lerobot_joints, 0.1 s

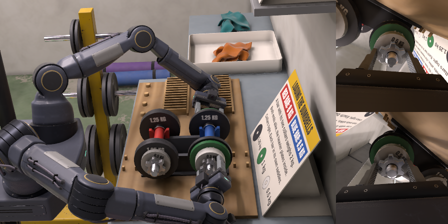R joints 40 78 46 59 20 77 24, 589 -135 934, 0 100 0, -76 0 -65, 67. L joints 22 70 1 57 61 94 68, 590 153 934, 0 -100 0, 94 0 -34, 67. Torso joints 517. Base. Camera 607 -1432 1853, -8 87 -49, 100 6 -7
{"right_j1.pos": 40.4, "right_j2.pos": 77.9, "right_j3.pos": 46.4, "right_j4.pos": 59.0, "right_j5.pos": 20.4, "right_j6.pos": 77.1, "right_j7.pos": 24.2, "right_grip.pos": 61, "left_j1.pos": 22.1, "left_j2.pos": 69.8, "left_j3.pos": 0.5, "left_j4.pos": 56.9, "left_j5.pos": 60.5, "left_j6.pos": 94.0, "left_j7.pos": 68.3, "left_grip.pos": 61, "t1.pos": 517.3, "forward.pos": 0.0, "left.pos": 0.0, "turn_left.pos": 0.0}

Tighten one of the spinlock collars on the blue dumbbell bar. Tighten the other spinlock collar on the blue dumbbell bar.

{"right_j1.pos": 40.2, "right_j2.pos": 78.0, "right_j3.pos": 46.4, "right_j4.pos": 58.6, "right_j5.pos": 20.3, "right_j6.pos": 77.4, "right_j7.pos": 24.3, "right_grip.pos": 61, "left_j1.pos": 22.1, "left_j2.pos": 69.8, "left_j3.pos": 0.6, "left_j4.pos": 56.9, "left_j5.pos": 60.5, "left_j6.pos": 93.9, "left_j7.pos": 68.4, "left_grip.pos": 61, "t1.pos": 517.3, "forward.pos": -0.1, "left.pos": 0.0, "turn_left.pos": 0.0}
